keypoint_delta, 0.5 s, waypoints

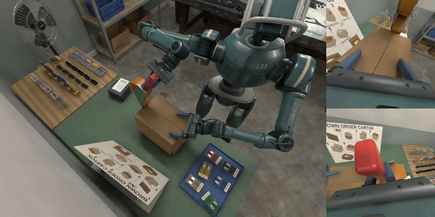R -88 555 454, -68 64 -36, -70 -43 57, 22. L 40 743 364, -85 41 34, 37 0 93, 105. Base. Camera 1830, -3 85 52, 100 3 0

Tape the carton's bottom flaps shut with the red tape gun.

R525503475475487522505501498 L498509499505508500504510501 B500500500
